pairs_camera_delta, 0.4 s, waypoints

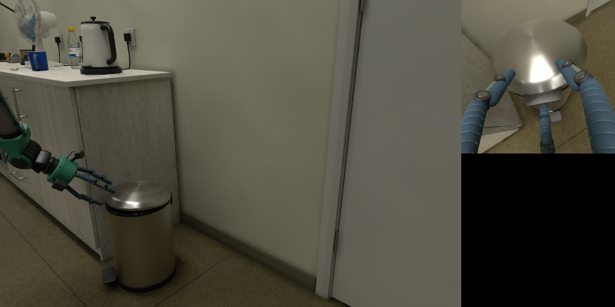R -464 143 1215, 70 48 52, 66 -17 -73, 84. Camera 924, -1 -95 -32

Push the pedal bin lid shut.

position x=-2 y=+19 z=+5 rotation rx=+0.4 ry=-0.2 rz=-0.1 grip=-1
